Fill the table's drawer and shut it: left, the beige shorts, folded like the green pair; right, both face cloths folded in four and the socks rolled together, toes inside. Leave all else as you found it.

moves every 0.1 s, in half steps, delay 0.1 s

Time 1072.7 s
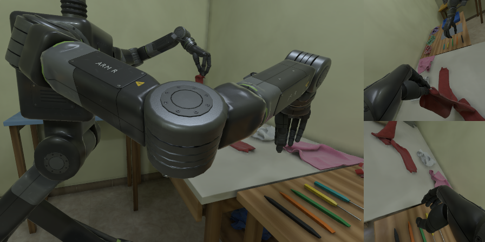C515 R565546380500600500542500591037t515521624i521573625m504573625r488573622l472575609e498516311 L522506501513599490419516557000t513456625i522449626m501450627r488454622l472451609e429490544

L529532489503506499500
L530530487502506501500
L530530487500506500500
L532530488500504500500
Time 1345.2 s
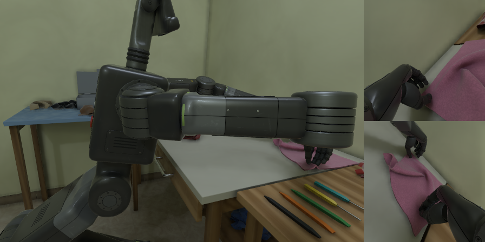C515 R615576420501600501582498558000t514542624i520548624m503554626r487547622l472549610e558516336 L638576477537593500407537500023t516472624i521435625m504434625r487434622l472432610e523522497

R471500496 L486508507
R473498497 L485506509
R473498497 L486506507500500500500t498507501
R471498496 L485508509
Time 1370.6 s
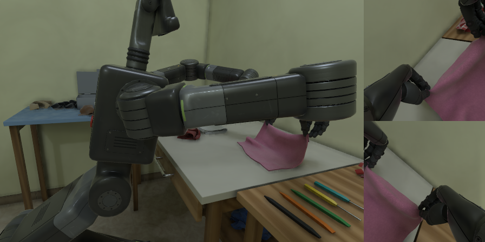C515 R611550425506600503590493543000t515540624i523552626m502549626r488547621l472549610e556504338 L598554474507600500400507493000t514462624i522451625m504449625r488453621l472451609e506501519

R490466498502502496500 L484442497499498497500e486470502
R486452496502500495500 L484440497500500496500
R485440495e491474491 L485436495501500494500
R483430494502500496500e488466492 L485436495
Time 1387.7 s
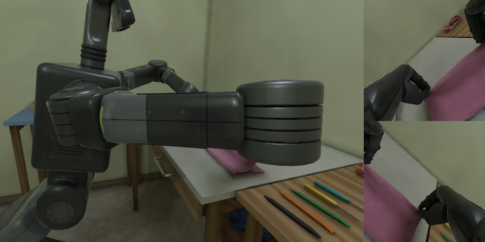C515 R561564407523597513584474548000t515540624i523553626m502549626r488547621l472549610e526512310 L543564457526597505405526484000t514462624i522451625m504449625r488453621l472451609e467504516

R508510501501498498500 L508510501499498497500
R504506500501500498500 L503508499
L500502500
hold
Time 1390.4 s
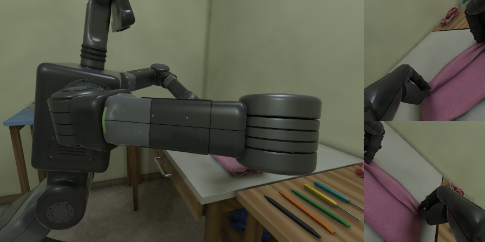C515 R560574407518598510585479548000t515540624i523553626m502549626r488547621l472549610e527516312 L543574457521598504404521484000t514462624i522451625m504449625r488453621l472451609e469509516

R495482498 L496480500
R495478498 L494478499
R493478497 L491478496501500503500
R493476497 L490478498
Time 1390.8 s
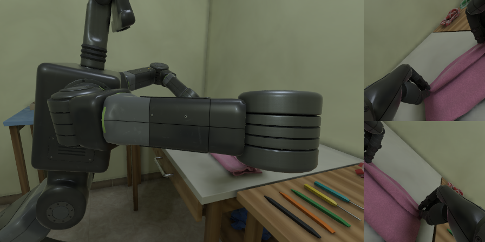C515 R559571407518598510585479548000t515540624i523552626m502549626r488547621l472549610e527514312 L542571457521598504404521484000t514462624i522451625m504449625r488453621l472451609e468508516

R488476497502500501500 L488476497
R486476496501500503500e495482496 L486476496499500502500
R483474494498500504500 L483474494498500504500
R478470495496500505500 L478470495500500504500
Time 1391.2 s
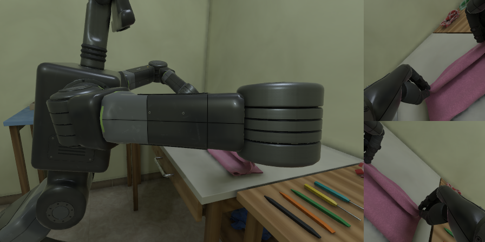C515 R557567406517598510585480548000t515540624i523552626m502549626r488547621l472549610e526512311 L540567456519598503403519484000t514462624i522451625m504449625r488453621l472451609e467505517

R474472495 L474472495500500504500e492478499
R472470494498500504500 L473472492500500504500e491478500
R473476492498500505500 L473474492498500505500e488478501
R473476492498500505500 L473476492498500505500e490480502
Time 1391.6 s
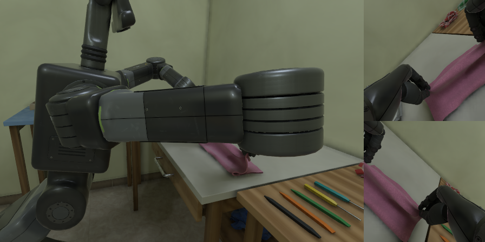C515 R552561405514599509586483548000t515540624i523552626m502549626r488547621l472549610e525508310 L535561454516599503403516484000t514462624i522451625m504449625r488453621l472451609e465501517

R473482492 L472482494500500504500e489486500
R475488493498500504500 L475488493500500504500
R476488494497500503500 L476488494500500504500
R476490494496500505500 L478488495500500504500
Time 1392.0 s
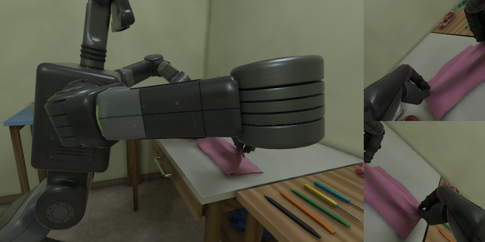C515 R547558403511599507586487549000t515540624i523552626m502549626r488547621l472549610e524505309 L529558453513599502402513484000t514462624i522451625m504449625r488453621l472451609e463498517

R476490494 L476490494500500504500
R476490494498500504500 L476490494498500504500
R476492494498500504500 L476492494498500504500
R476492494498500504500 L476492494500500504500
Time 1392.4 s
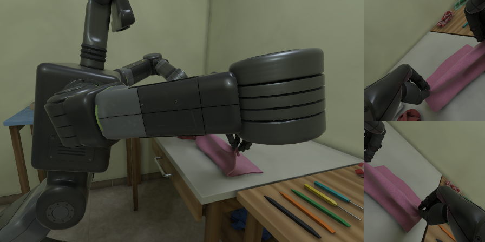C515 R542556402509599505587490549000t515540624i523552626m502549626r488547621l472549610e524504308 L525556452510600502402510484000t514462624i522451625m504449625r488453621l472451609e461496517

R478494495498500504500 L476494494500500504500
R478496495498500504500e497490501 L478494495498500504500
R480496495498500504500e497490501 L480496495498500504500
R488496497 L488498497
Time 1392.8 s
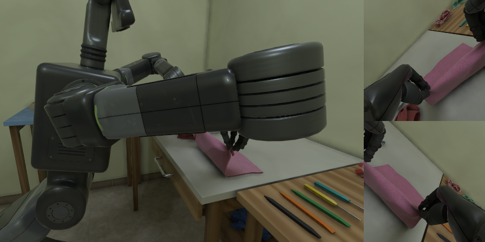C515 R538556401507600504587492549000t515540624i523552626m502549626r488547621l472549610e523503308 L520556451507600501402507484000t514462624i522451625m504449625r488453621l472451609e460495518

R495498498
hold
hold
hold
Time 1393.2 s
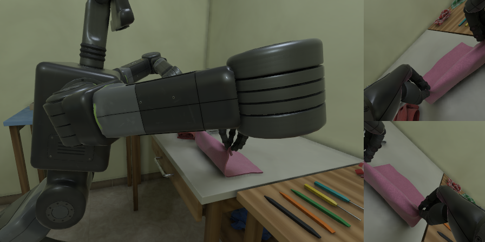C515 R537556401506600504587493549000t515541624i523552626m502549626r488547621l472549610e523502308 L519556450506600501402506484000t514462624i522451625m504449625r488453621l472451609e460495518

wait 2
R504500502501500498500 L505500502501500498500
R511502505502502496500 L513502506502500496500
R515504507502502495500 L516504507501502494500
R516504507501502494500 L517504506501502494500
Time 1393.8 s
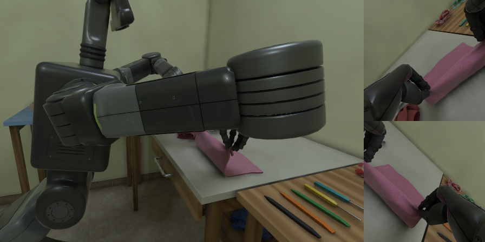C515 R538556401507600505587492549000t515540624i523552626m502549626r488547621l472549610e523502308 L521556451507600502402508484000t514462624i522451625m504449625r488453621l472451609e460495518

R515506505501500494500 L517506506501502494500
R515508505502500495500 L517506506501500494500
R517508506 L517508506501500494500
R517508506502502496500 L519508506501500494500
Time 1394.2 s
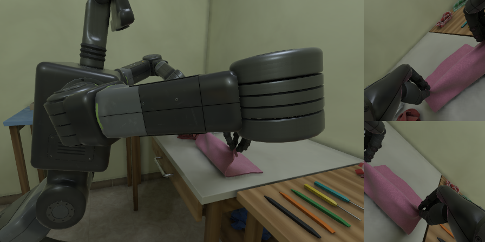C515 R542558403511599506587488548000t515540624i523552626m502549626r488547621l472549610e524504309 L525558452512599502402512485000t514462624i522451625m504449625r488453621l472451609e461498518

R520510505502502495500 L519512506501502494500
R518514504503500493500 L519512506501502494500
R520516505503500493500 L522514505501500494500e507508499
R522516505503500493500e504508502 L522516505501500494500
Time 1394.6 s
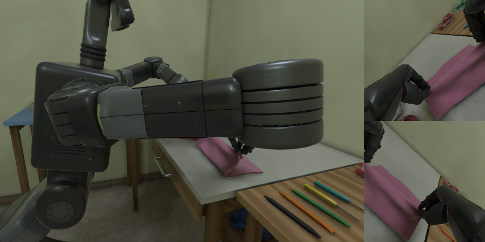C515 R546560404514599507587484547000t515540624i523552626m502549626r488547621l472549610e525507310 L529560454516599502402516486000t514462624i522451625m504449625r488453621l472451609e462500519

R522516505502500495500 L520516505501500492500
R520514505502500495500 L520516505
R518518504502500495500 L517518506501500494500
R518516504504500495500 L517516506501500494500
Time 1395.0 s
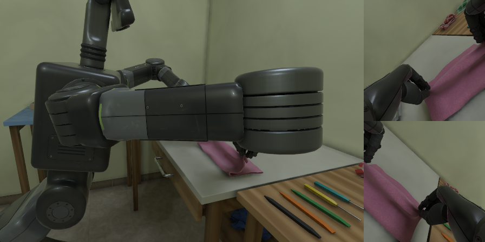C515 R551564405518598509586480547000t515540624i523552626m502549626r488547621l472549610e526509311 L534564455520598503403520486000t514462624i522451625m504449625r488453621l472451609e463503518

R518516504504500495500 L517516506501500494500
R516516503502500495500 L518516504
R514516502502500495500 L514516504502500495500
R512514503 L512514503
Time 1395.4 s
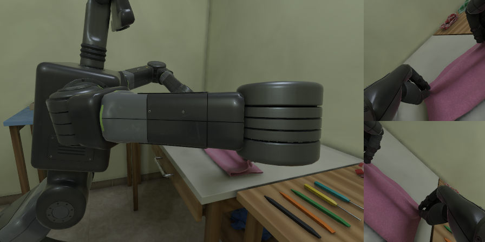C515 R555568406521597511585476546000t515540624i523552626m502549626r488547621l472549610e526512311 L539568456523597503404524486000t514462624i522450625m504449625r488453621l472451609e465506518

R510514502 L510512502
R510512502 L510510502
R508510501499500502500 L508510501499500502500
R507510503 L508510501498498504500
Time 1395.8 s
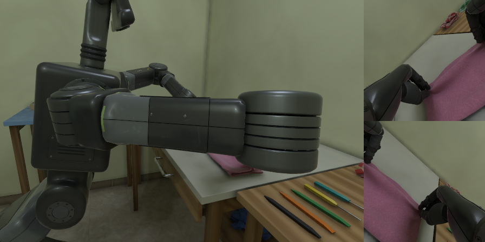C515 R558571407522597512585475546000t515540624i523552626m502549626r488547621l472549610e527515311 L541571457525597504404525486000t514462624i522450625m504449625r488453621l472451609e466508517

R505508502498500504500 L505508502
R504508502 L504508502499500502500
hold
hold
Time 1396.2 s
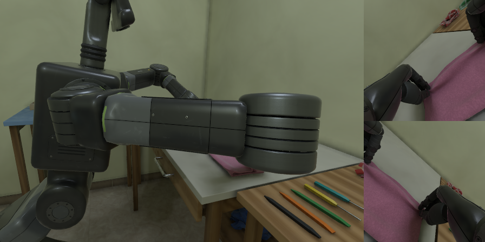C515 R559573408520597511586477546000t515540624i523552626m502549626r488547621l472549610e527516313 L543573457523597504404523486000t514462624i522450625m504449625r488453621l472451609e467509517

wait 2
L498498499
hold
R501500498
hold
R499498497
